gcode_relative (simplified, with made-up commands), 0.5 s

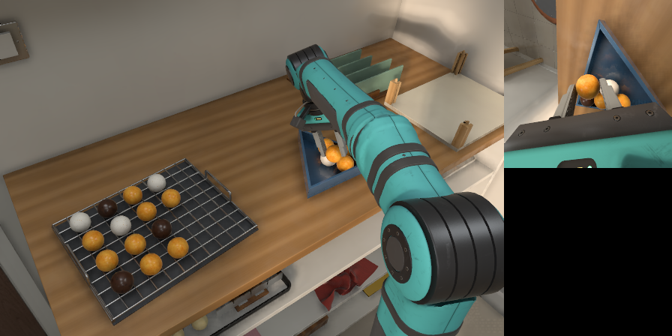R 543 -255 93, -36 -21 -91, 78 47 -42, 43. Camera -27 336 781, 62 -38 -69, -51 -86 2

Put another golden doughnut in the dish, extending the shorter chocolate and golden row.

G91 G1 X-0.2 Y-0.5 Z-3.8 A0.0 B0.0 C0.0 S42.4
